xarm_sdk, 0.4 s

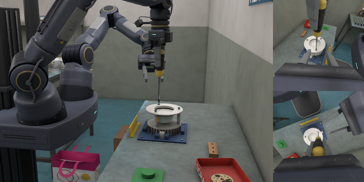R 432 69 254, 1 0 -100, 25 97 1, 29. L 405 129 182, 22 -79 -57, -96 -27 0, 52. Base. Camera 543 -1013 415, -17 95 -24, 98 18 0
right.set_servo_cartesian([432.3, 68.7, 254.1, 179.7, 0.5, 165.4])
right.set_gripper_position(222)
left.set_servo_cartesian([404.8, 128.7, 181.6, 180.0, -55.1, -74.6])
left.set_gripper_position(404)
base.move(0.0, 0.0, 0.0)

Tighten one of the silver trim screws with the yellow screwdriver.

right.set_servo_cartesian([432.3, 69.0, 253.6, 179.7, 0.5, 220.2])
right.set_gripper_position(0)
